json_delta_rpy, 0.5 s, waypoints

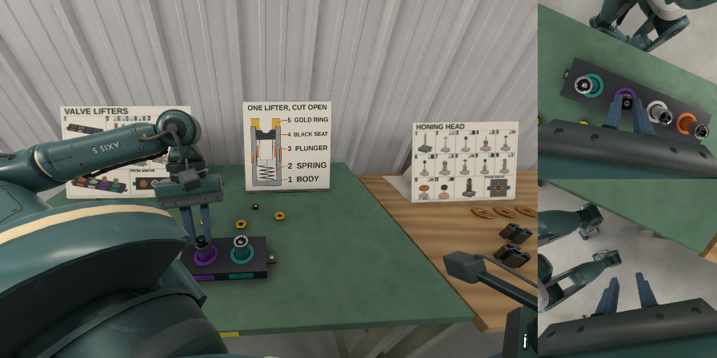R 289 -100 66, 0 1 -100, 99 -17 0, 30. L 183 325 90, -20 -28 -94, -82 58 0, 19. Base. Head 42 33. Camera 96 60 385, 62 56 -54, 67 -74 0

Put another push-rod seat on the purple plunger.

{"left": {"position": {"x": 0.0, "y": 0.0, "z": -6.4}, "grip": 0.30}, "base": {"forward": -0.1, "left": -0.1, "turn_left": 0.0}}
